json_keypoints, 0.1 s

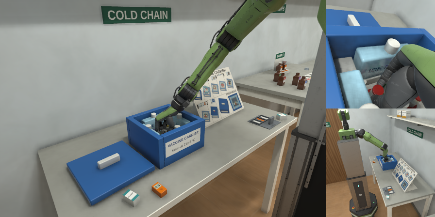R 244 -528 82, 15 15 -98, 71 -71 0, 9, tips 16 30 124, 15 62 125, 7 45 63, -11 43 56. Base. Camera 716 107 548, -55 -74 -39, -79 61 -4
{"arm": {"points": [226.2, -545.8, 198.9, 233.6, -517.8, 81.6, 253.8, -538.1, 81.5], "thumb": [15.8, 29.7, 124.1], "index": [15.4, 61.8, 125.3], "middle": [6.6, 44.8, 62.5], "ring": [-10.7, 43.0, 55.6]}, "base": [0.0, 0.0, 0.000]}

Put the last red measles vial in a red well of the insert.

{"arm": {"points": [226.3, -545.8, 198.9, 232.7, -516.8, 81.6, 254.8, -539.0, 81.4], "thumb": [15.9, 27.1, 124.0], "index": [15.4, 63.7, 125.2], "middle": [6.6, 44.9, 62.5], "ring": [-10.3, 42.6, 55.9]}}
